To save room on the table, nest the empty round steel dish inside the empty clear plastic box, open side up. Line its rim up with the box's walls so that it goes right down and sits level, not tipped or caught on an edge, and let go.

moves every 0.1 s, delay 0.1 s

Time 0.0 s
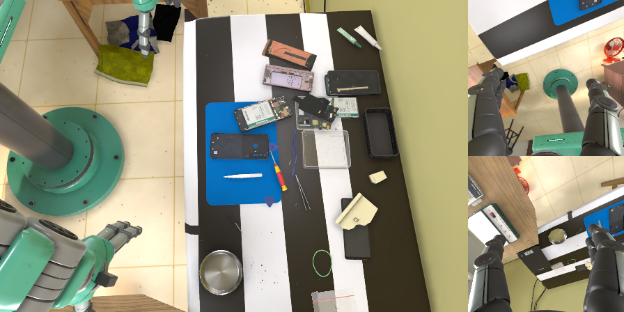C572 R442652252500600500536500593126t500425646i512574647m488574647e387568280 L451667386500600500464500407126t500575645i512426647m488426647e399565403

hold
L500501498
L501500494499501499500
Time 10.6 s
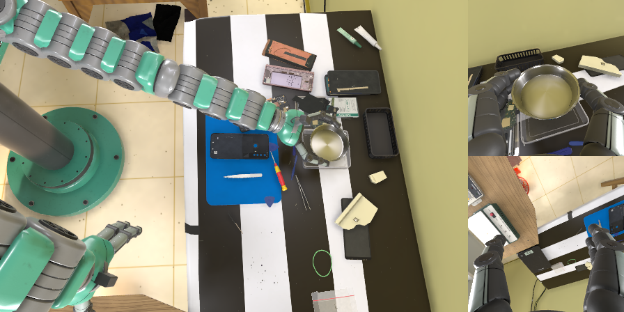C572 R442652252500600500536500593126t500425646i512574647m488574647e387568280 L556717332591536478473510404092t500557646i512452647m488444646e434679366

L501510499m500505500e502509503
L500513499e502512503
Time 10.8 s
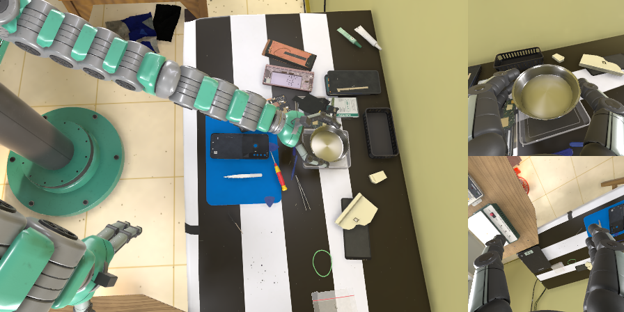C572 R442652252500600500536500593126t500425646i512574647m488574647e387568280 L556718332591536478473510404093t500558645i512451647m488444647e434680367

L501512501t500498500
L500510499
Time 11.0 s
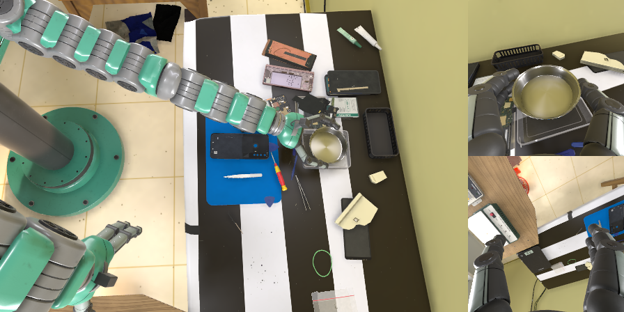C572 R442652252500600500536500593126t500425646i512574647m488574647e387568280 L557721332591536478473510404093t500558645i512450647m488444646e435683367

L500508500e501505502
Le501498501
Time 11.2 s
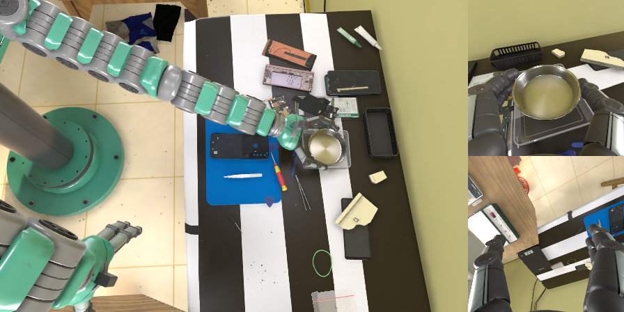C572 R442652252500600500536500593126t500425646i512574647m488574647e387568280 L557723332591536478473510404094t500558645i512450647m488445646e435686368

hold
hold
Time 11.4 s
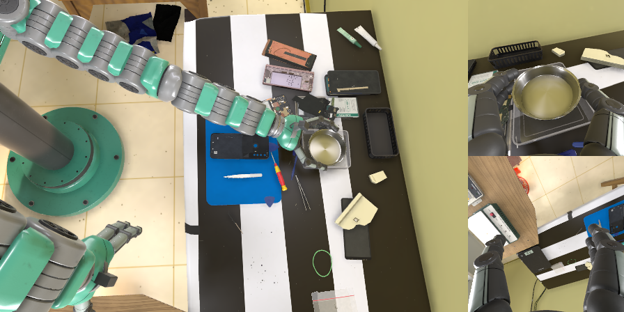C572 R442652252500600500536500593126t500425646i512574647m488574647e387568280 L557724332591536478473510404094t500558645i512450647m488445646e435686368

L500501500t500498501m500503501
Lt500499500m500501500
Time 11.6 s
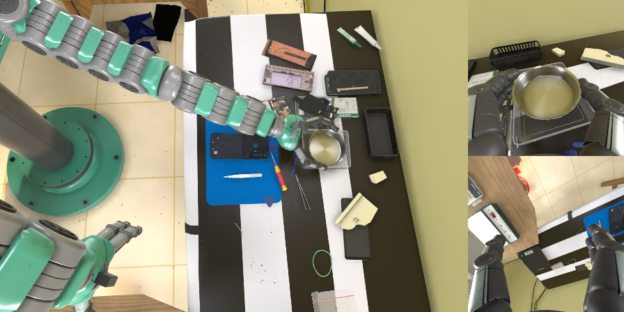C572 R442652252500600500536500593126t500425646i512574647m488574647e388568280 L557724332591536478473510404094t500558645i512450647m488445646e435686368

Lt500501500m500499500
Li500498500m500499500
